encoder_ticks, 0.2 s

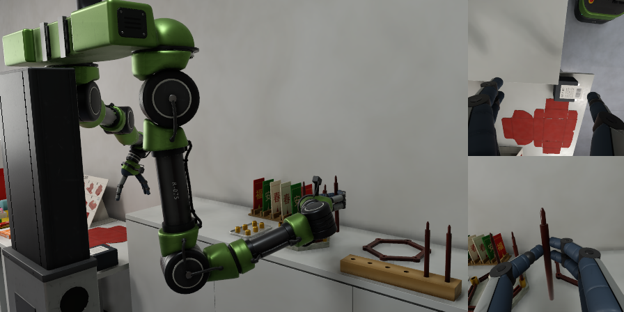R joints 29 -3 111 86 -74 16, 609 -299 200, 100 9 3, 9 -100 2, 6, tips 0 -11 145, 12 12 147, -12 12 146. L joints 42 73 4 154 107 138, 529 683 85, 0 0 -100, -100 0 0, 126, tips 0 75 145, 12 -74 147, -12 -74 147. Torso joints 761. Base. Camera -490 -996 509, 70 70 -14, 71 -71 -3
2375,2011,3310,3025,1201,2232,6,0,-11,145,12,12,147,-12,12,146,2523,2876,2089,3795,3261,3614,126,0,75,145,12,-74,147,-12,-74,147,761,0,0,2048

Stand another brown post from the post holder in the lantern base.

2276,2030,3302,3022,1202,2235,0,0,4,139,12,-2,141,-12,-1,141,2523,2875,2090,3795,3261,3613,126,0,75,145,12,-74,147,-12,-74,147,761,0,0,2048
